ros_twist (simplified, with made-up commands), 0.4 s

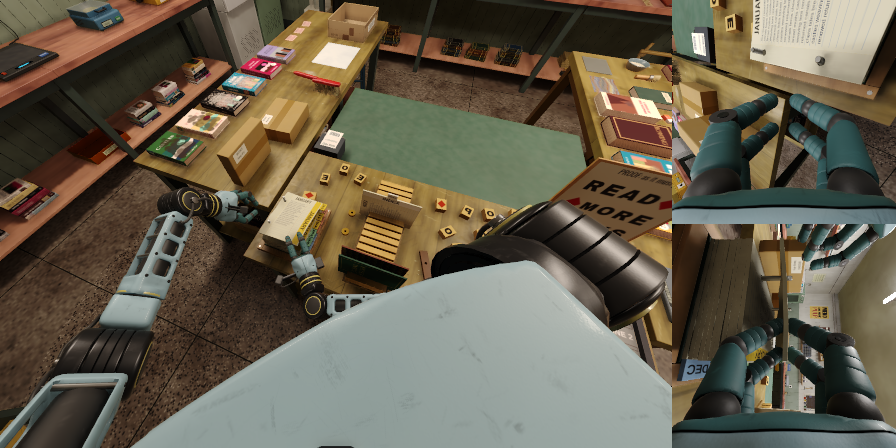R 444 -76 108, 99 -12 -6, 6 -1 100, 0, tips 18 -5 130, 19 9 130, -19 8 130, -19 -7 130. L 596 3 148, 27 -54 -80, -63 52 -57, 11, tips 19 13 131, 19 -14 131, -19 -14 131, -19 14 131. Base. Head -30 60. Camera 111 -33 739, 43 -25 -87, -50 -87 0

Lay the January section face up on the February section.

right_twist: {linear: {x: 0.001, y: -0.002, z: -0.005}, angular: {x: 0.04, y: 0.29, z: 0.00}}
right_gripper: {position: 0.007}
right_thumb: {thumb_x: 0.000, thumb_y: -0.045, thumb_z: 0.016}
right_index: {index_x: 0.000, index_y: 0.069, index_z: 0.033}
right_middle: {middle_x: 0.000, middle_y: 0.069, middle_z: 0.036}
right_ring: {ring_x: 0.000, ring_y: -0.070, ring_z: 0.036}
left_twist: {linear: {x: 0.000, y: 0.000, z: 0.000}, angular: {x: 0.00, y: 0.00, z: 0.00}}
left_gripper: {position: 0.011}
left_thumb: {thumb_x: 0.000, thumb_y: 0.000, thumb_z: 0.000}
left_index: {index_x: 0.000, index_y: 0.000, index_z: 0.000}
left_middle: {middle_x: 0.000, middle_y: 0.000, middle_z: 0.000}
left_ring: {ring_x: 0.000, ring_y: 0.000, ring_z: 0.000}
cmd_vel: {linear: {x: 0.000, y: 0.000}, angular: {z: 0.000}}
head: {pan: 0.00, tilt: 0.00}
